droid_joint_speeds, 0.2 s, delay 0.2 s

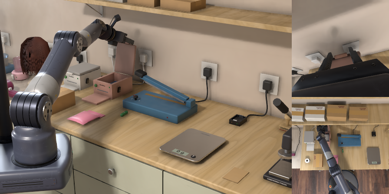R joints -70 74 15 -39 37 -135, 439 777 236, 64 63 -45, 70 -71 0, 54. Torso joints 532. Camera 267 -1417 823, 11 92 -37, 99 -12 -1

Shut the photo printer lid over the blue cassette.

[0.00, 0.00, 0.00, 0.00, 0.00, 0.00, 0.67, 0.000]
